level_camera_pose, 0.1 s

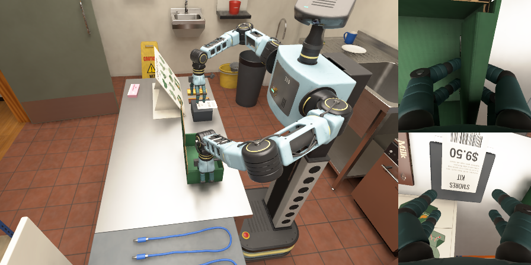R 8 696 1087, -1 100 -9, 32 -8 -94, 81, tips 19 -48 131, 19 48 131, -19 49 131, -19 -49 131. L 46 816 612, 2 99 -11, 16 -11 -98, 3, tips 18 9 127, 19 -10 127, -19 -12 127, -19 8 128. Base. Camera 834, 2 66 75, 100 -2 0
R502674522499600491532492406081t500500500i500500500m500500500r500500500 L511704403502599489516489402003t500500500i500500500m500500500r500500500 B500500500

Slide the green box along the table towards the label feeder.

R502676547500600495525496403081t500501500r500499500 L512704413502599490516489402000t500487493i500521488m500522489r500472481
